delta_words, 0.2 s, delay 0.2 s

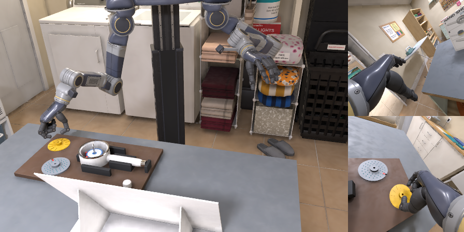R -480 669 1027, 11 98 -18, -86 0 -52, 19, tips 17 23 107, 17 71 108, 6 43 74, -10 40 66, -21 39 60. L 293 476 1040, 17 82 -55, -25 57 78, 96, tips 15 12 123, 21 -106 124, 4 -106 125, -13 -107 122, -28 -104 102. Base. Camera 726, -2 50 87, 100 4 0

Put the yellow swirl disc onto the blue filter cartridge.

R left 1 down 30 near 1 open 1t500500500i500500500m500500500r500500500l500500500 L right 0 B500500500
